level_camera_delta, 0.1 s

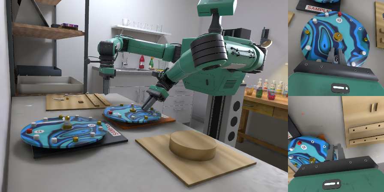R -178 187 984, 1 100 0, -43 0 90, 12. L 23 240 921, -59 73 -35, -51 0 86, 13. Base. Camera 292, 2 19 98, 100 -8 0

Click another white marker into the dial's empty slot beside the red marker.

R517500447499500500488 L500507499500500498501 B500500500
